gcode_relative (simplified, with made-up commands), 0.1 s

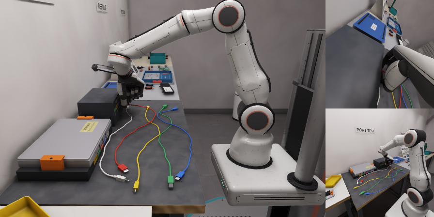R 564 -264 34, 4 -1 -100, -19 -98 0, 1, tips 22 52 153, 25 86 156, 9 64 89, -14 61 79, -31 60 72. Base. Camera 411 783 417, -2 -94 -35, -100 2 0

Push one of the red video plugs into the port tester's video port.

G91 G1 X1.9 Y-0.6 Z-0.1 A-0.2 B0.0 C0.6 S0.0
